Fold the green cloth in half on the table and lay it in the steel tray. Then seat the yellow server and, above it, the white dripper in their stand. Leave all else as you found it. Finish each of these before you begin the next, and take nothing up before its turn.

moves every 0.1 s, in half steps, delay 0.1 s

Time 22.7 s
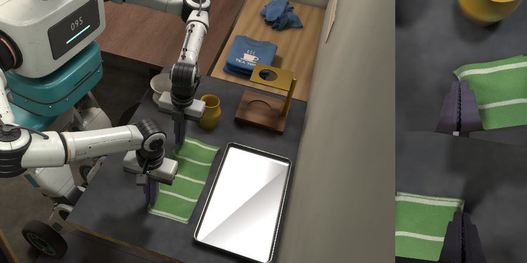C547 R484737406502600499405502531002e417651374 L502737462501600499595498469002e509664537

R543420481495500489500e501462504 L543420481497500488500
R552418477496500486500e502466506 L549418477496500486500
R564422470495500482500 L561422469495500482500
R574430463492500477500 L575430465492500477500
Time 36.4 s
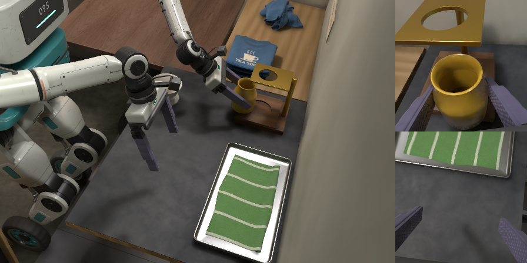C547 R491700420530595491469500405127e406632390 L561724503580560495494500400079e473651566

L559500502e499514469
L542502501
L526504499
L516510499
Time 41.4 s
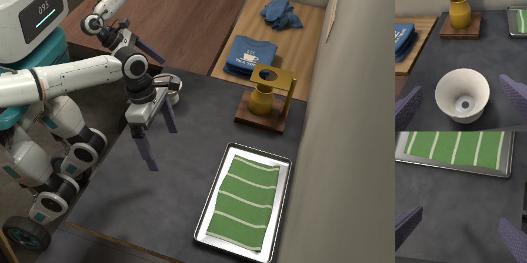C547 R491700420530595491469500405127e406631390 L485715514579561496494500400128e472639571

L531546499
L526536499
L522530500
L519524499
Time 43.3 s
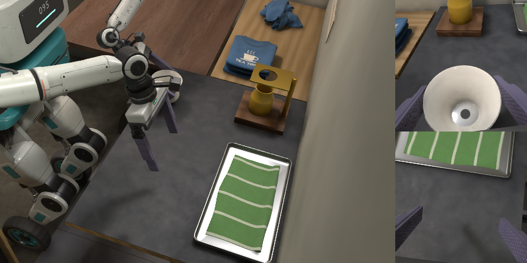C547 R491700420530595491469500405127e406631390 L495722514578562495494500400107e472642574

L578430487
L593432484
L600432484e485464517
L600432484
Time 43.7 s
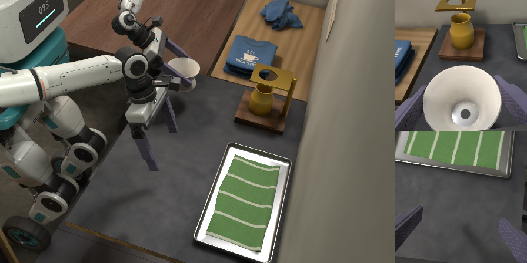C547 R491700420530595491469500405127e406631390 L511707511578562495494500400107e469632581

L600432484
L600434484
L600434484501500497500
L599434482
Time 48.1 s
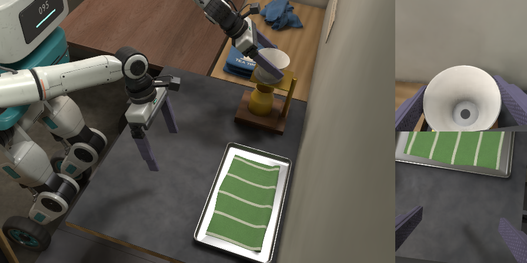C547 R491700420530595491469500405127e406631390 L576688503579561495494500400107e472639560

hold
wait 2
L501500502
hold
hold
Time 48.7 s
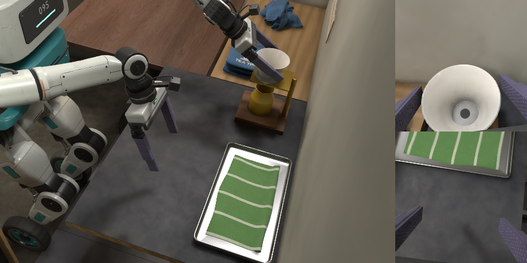C547 R491700420530595491469500405127e406631390 L576688503579561495493500400128e472639561

L500498500
L483484499
L460464500500498500500
L437454503
L421456504
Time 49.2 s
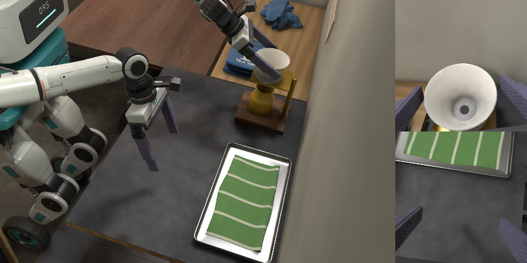C547 R491700420530595491469500405127e406631390 L572685503579561495494500400128e471636564

L412460505e482452548
L411462506e480454542
L427472505e483466533
L450482504
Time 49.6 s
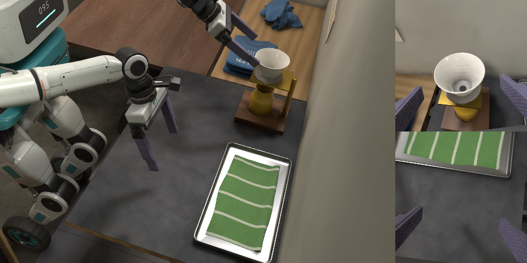C547 R491700420530595491469501405127e406632390 L553675504580560495494500400128e467625574

L475492502
L490498499
hold
hold
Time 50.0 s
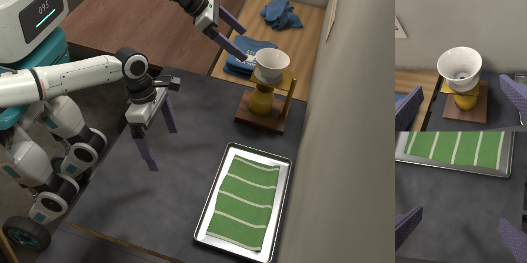C547 R491700420530595491469501405127e406631390 L546673505579561496494500400128e466623577

hold
hold
hold
hold
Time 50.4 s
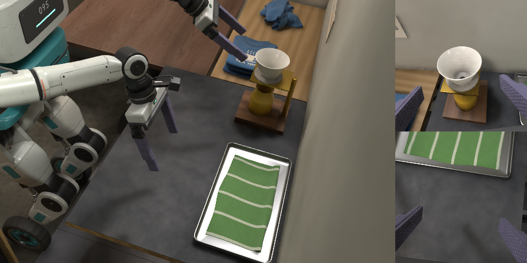C547 R491700420530595491469500405127e406631390 L546673504579561496494500400128e466622577

hold
hold
hold
hold
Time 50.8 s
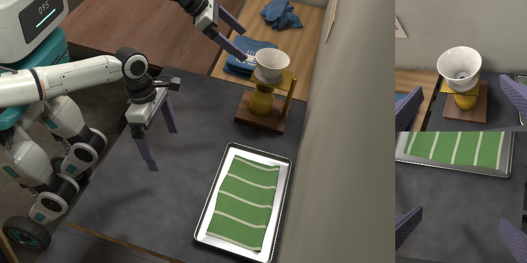C547 R491700420530595491469500405127e406631390 L546673504579561496494500400128e466622577

done
